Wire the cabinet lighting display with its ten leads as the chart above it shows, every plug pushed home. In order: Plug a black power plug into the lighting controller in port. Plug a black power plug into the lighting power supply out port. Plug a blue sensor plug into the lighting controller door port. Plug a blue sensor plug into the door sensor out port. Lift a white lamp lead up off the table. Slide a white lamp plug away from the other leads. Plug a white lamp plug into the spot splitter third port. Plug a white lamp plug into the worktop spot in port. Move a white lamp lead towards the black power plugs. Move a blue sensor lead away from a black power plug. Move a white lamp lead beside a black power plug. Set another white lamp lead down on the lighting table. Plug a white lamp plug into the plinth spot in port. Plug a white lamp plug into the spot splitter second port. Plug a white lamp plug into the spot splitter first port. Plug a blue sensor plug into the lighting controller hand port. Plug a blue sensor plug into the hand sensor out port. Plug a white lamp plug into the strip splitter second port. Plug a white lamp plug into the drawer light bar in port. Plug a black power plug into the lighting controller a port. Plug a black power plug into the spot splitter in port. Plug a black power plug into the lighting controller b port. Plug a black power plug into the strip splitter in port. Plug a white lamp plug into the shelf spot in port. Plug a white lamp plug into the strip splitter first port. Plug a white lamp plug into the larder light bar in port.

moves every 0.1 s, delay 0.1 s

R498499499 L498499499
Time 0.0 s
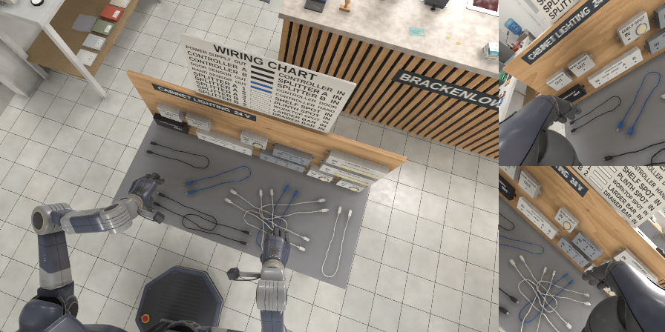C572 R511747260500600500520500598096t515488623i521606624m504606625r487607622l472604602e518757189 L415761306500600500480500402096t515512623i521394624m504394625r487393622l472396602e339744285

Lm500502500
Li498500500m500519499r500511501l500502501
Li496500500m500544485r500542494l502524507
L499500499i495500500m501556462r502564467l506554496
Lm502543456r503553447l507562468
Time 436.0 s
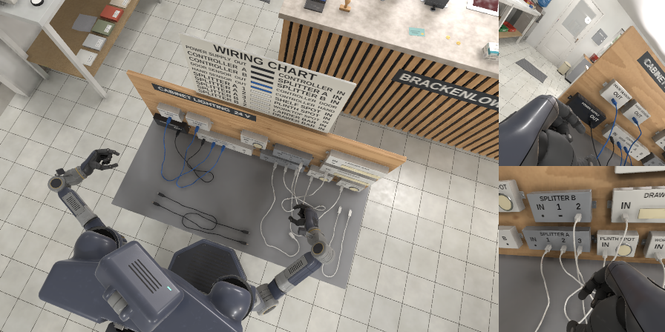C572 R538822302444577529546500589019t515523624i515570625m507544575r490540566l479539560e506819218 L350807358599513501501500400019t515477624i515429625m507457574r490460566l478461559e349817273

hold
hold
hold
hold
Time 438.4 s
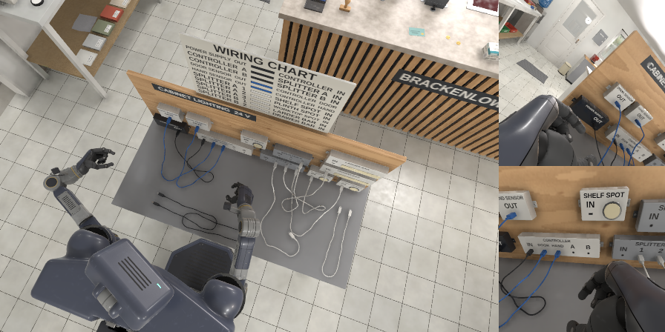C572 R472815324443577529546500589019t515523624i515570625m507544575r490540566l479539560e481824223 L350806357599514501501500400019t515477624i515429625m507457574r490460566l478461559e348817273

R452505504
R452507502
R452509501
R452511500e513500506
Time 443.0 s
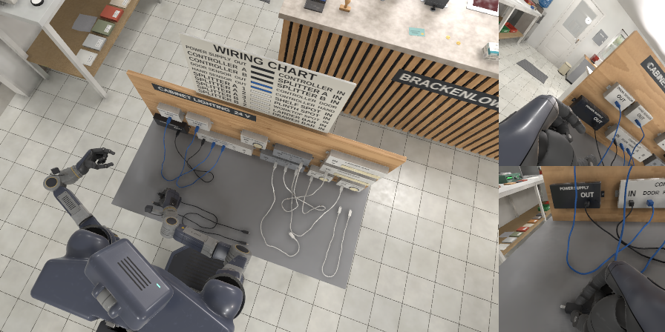C572 R396848327442577528543500590000t516537623i516558625m506544568r490540560l479540555e485819255 L350806357599514501501500400019t515477624i515429625m507457574r490460566l478461559e348817273

R500499499t504525489i505474488m500500497r500501497l500501498
R500491499500501500500t504528487i505472486m500500497l500501498
R500481499500503500500t503525489i505474488m500500497l500501498
R502471499501509500500t502517494i503482493r499501498l500501498e493494514
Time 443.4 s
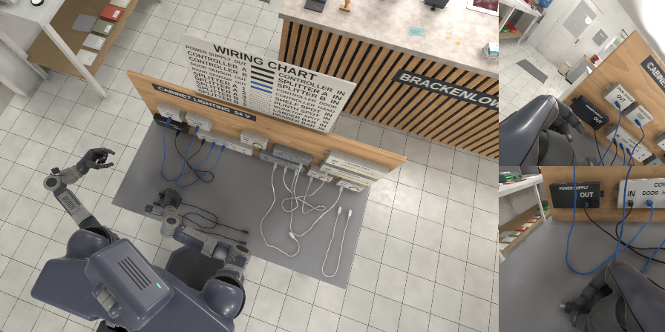C572 R396846327443577528545500590000t516537623i516558625m506544565r490541557l479541552e484818256 L350806358599514501501500400019t515477624i515429625m507457574r490460566l478461559e348817273

R507467499501515500500t502512496i502487495m500501498e489492518
R519474503500518500500t502514495i503485494r499501499l500501499
R532484507500518500500t502517493i503482493r500502500
R539491509500519500500t502521492i504479492
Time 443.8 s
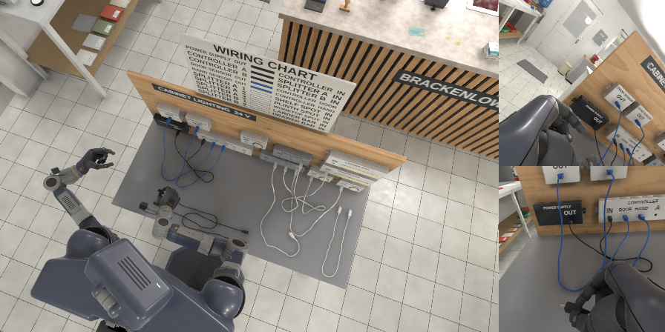C572 R402834328450577541563500578001t517536624i516558625m506545562r490542556l478542551e482817260 L350806357599514501501500400019t515477624i515429625m507457574r490460566l478461559e348817273

R541494509500520501500t503524490i504476489
R540495509500519500500t503526488i504473487
R540496509500519500500t504524489i499475487
R539497509500519500500t506525488i502473486e503499502
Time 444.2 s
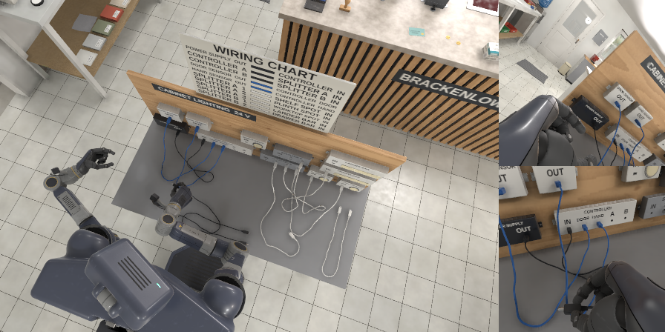C572 R421832333464577553583500556000t514537623i518558625m506545562r490543556l478542551e483818257 L350806357599514501501500400019t515477624i515429625m507457574r490460566l478461559e348817273

R539498509500519499500t506523490i503476489e503498505
R540498511500519499500t505516494i502484493r500500499
R540497511500519500500t504512496i500487495
R539497511500519500500i500487495
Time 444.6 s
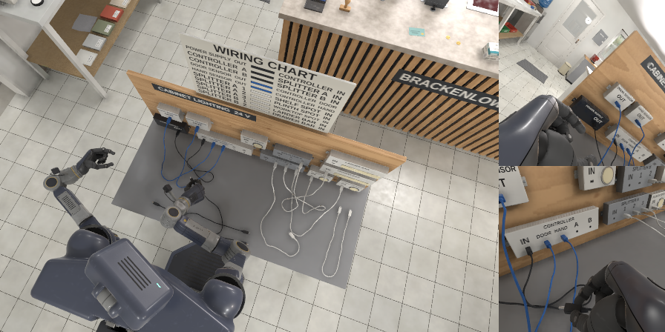C572 R438831338480577561595500530000t516536623i517558625m506545562r490543556l478542551e484817258 L350806358599514501501500400019t515477624i515429625m507457574r490460566l478461559e348817273

R538498512500519500500
R538498514501519500500
R537498516500519500500
R536498518500519499500
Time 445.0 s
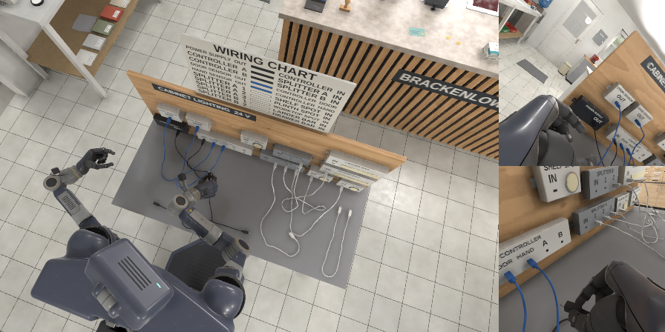C572 R456830345499576565600500502001t518536624i516558625m506545562r490543555l478542550e484815263 L350806357599514501501500400019t515477624i515429625m507457574r490460566l478461559e348817273

R534498521500519499500e499485524
R530499527500519500500
R525499531500518500500
R517500529500515500500t500514495i502485494
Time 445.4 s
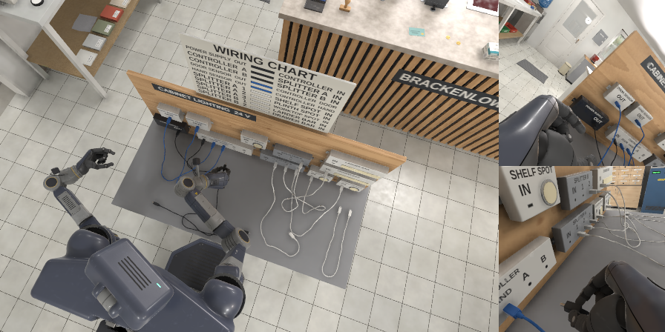C572 R471830356518577562596500473001t518536624i516558625m506545562r490543555l478542550e481807275 L350806357599514501501500400019t515477624i515429625m507457574r490460566l478461559e348817273

R512500526501510500500t501518494i503482493
R508500520501505500500t501521492i504479491
R506499514t502524490i505477489
R504499506t501522491i503478490
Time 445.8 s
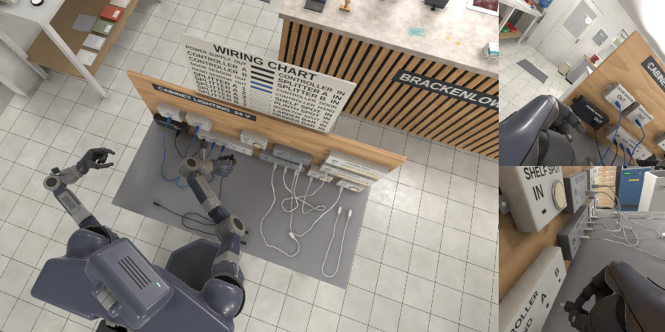C572 R476830367526576559592500460000t518536624i517558625m506545562r490543555l478542550e477800282 L350806358599514501501500400019t515477624i515429625m507457574r490460566l478461559e348817273

Rt500513496i501486495
Rt500512496i502487496
Ri499487495
Rt502513496
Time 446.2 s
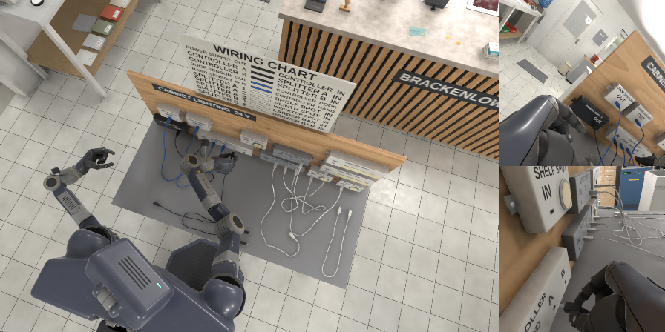C572 R477830368526576559592500460001t517536624i516559625m506545562r490543555l478542550e477800282 L350806357599514501501500400019t515477624i515429625m507457574r490460566l478461559e348817273

hold
hold
hold
hold
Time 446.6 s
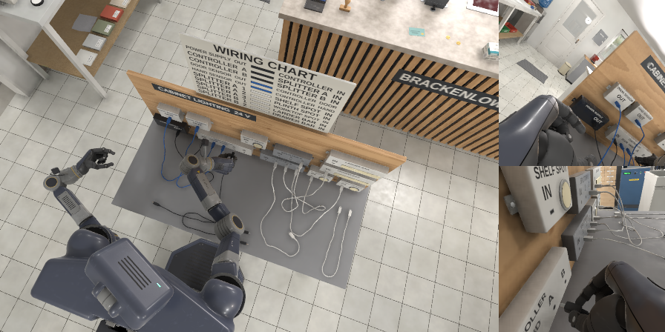C572 R477830368526576559592500460001t517535624i516558625m506545562r490543555l478542550e477800282 L350806357599514501501500400019t515477624i515429625m507457574r490460566l478461559e348817273

hold
R501500501500493499500
R502501502501487499500
R502500502501490499500
R502499502
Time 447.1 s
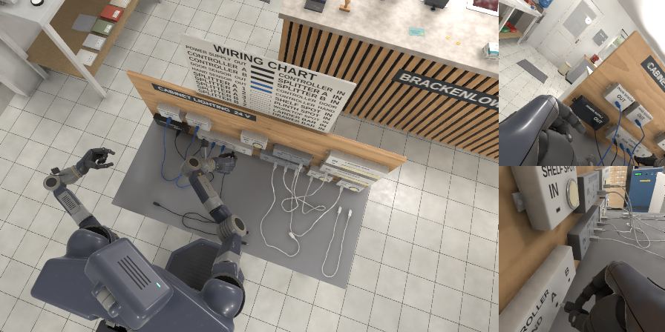C572 R477831369519576562596499471001t517535624i516558625m506545562r490543555l478542550e481803279 L350806358599514501501500400019t515477624i515429625m507457574r490460566l478461559e348817273

R501499502
R501499501
R501499501
R502499501
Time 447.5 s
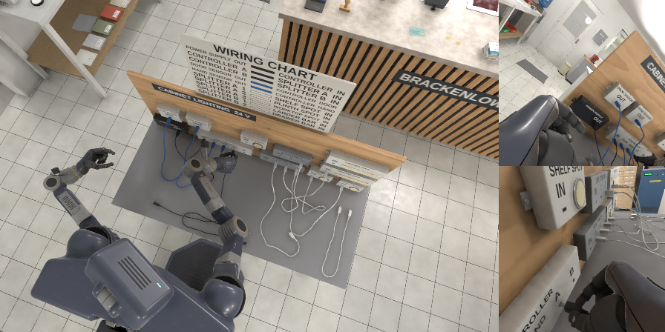C572 R477831370519576563596498473001t517535624i516558625m506545562r490543555l478542550e481802280 L350806358599514501501500400019t515477624i515429625m507457574r490460566l478461559e348817273

R501499502500501500500t500513495
R501500503t501517494i503484494
R501500504501501500500t502520492i504481492
R501500505501502500500t503522491i504477490
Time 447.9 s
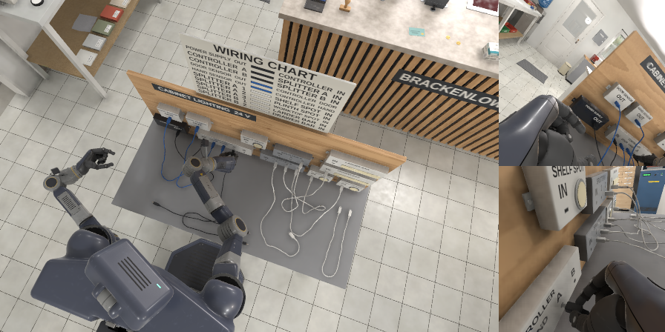C572 R477831371520576562596498472001t516536624i516559625m506545562r490543555l478542550e480801281 L350806357599514501501500400019t515477624i515429625m507457574r490460566l478461559e348817273

Rt503525489i504474488
Rt504526488i503471485
Rt505528487i504470484
hold
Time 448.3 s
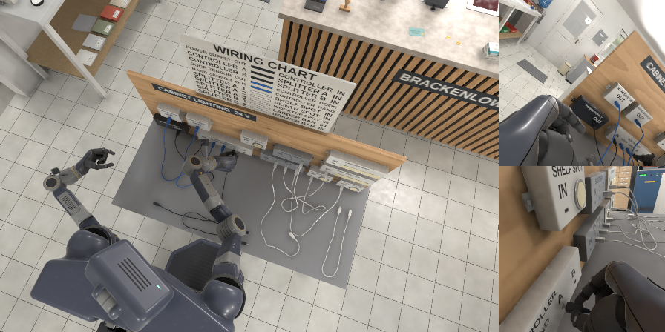C572 R477831371521575562595498470000t515537623i516559625m506545562r490543555l478542550e479800282 L350806357599514501501500400019t515477624i515429625m507457574r490460566l478461559e348817273

Ri506471485
hold
Rt506531484i506469483
R500498503500501501500t506532483i507467482
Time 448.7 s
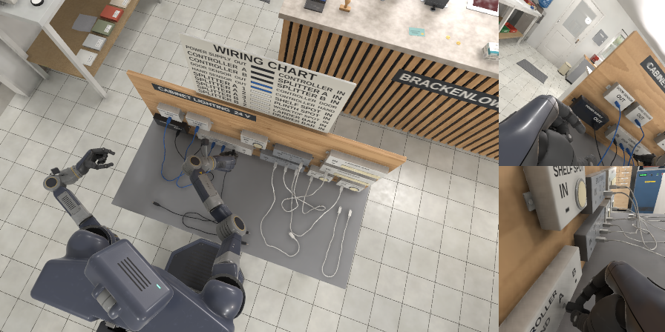C572 R477831371521575562595498470000t515537624i516558625m506545562r490543555l478542550e479800282 L350806357599514501501500400019t515477624i515429625m507457574r490460566l478461559e348817273

R500497505499503501500
R500499505i507466481
R500502505501501500500
R501501506501501500500
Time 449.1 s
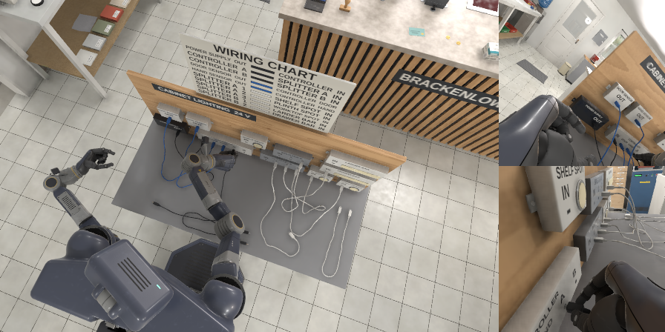C572 R477830372523576560594498466000t515538623i516559625m506545562r490543555l478542550e477798284 L350806357599514501501500400019t515477624i515429625m507457574r490460566l478461559e348817273

R501498506
R501499507
R501502507501500501500
R501501508
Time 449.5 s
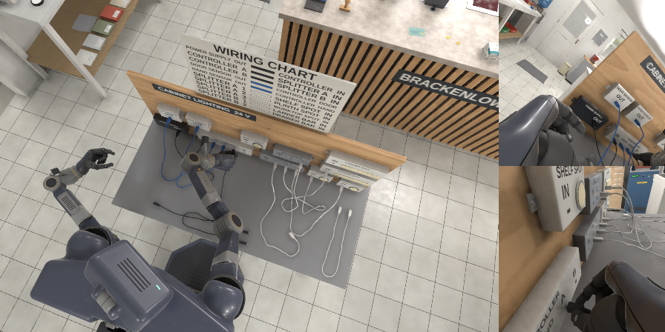C572 R477830372524576560594498465000t515538623i516559625m506545562r490543555l478542550e476797285 L350806357599514501501500400019t515477624i515429625m507457574r490460566l478461559e348817273

hold
R501499505
hold
Rt508531484
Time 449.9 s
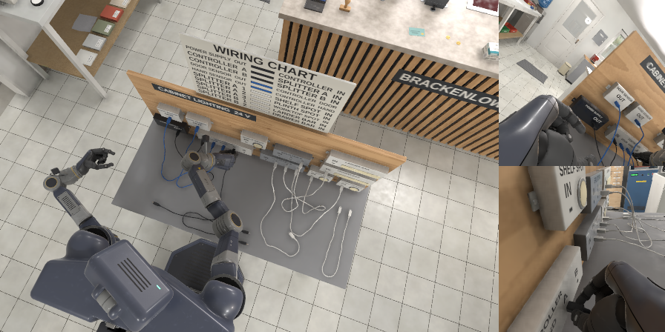C572 R477830373524577560593499464000t515538623i516559625m507545562r490543555l478542550e476797285 L350806357599514501501500400019t515477624i515429625m507457574r490460566l478461559e348817274

hold
hold
R503499503
R505499500t506525488i506472486
R505499499t502510496i502489496
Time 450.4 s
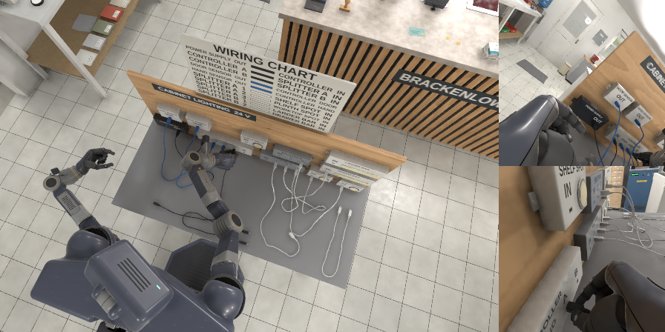C572 R477830373523576560594499465000t516537623i516559625m507545562r490543555l478542550e476797284 L350806357599514501501500400019t515477624i515429625m507457574r490460566l478461559e348817273

R505499498t499500500i500501500
R504499498t500499500i500503501
R503499497t500501499i500502500
R500494489t501501499i500502500
